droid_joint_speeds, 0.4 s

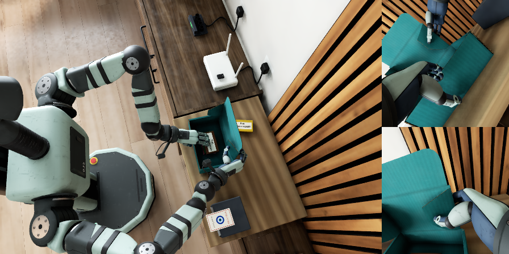R joints 110 28 39 91 -18 17 5, 647 -31 146, 22 88 -41, 98 -21 6, 26, tips 12 19 104, 18 58 105, 4 59 105, -10 59 102. L joints 112 8 45 116 44 60 -1, 529 34 38, 44 -7 -90, -88 17 -44, 62, tips 12 -2 104, 18 -76 105, 3 -77 105, -10 -77 103. Torso joints 661. Base. Camera 450 -268 1135, 5 33 -94, 99 -15 0

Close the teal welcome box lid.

[0.24, -0.11, 0.13, 0.20, 0.73, 0.32, 0.52, 0.70, 0.001, 0.003, 0.000, 0.000, 0.000, 0.000, 0.000, 0.000, 0.000, 0.000, 0.000, 0.000, 0.00, 0.00, 0.00, 0.00, 0.00, 0.00, 0.00, 0.26, 0.000, 0.000, 0.000, 0.000, 0.000, 0.000, 0.000, 0.000, 0.000, 0.000, 0.000, 0.000, 0.000, 0.000, 0.000, 0.000]
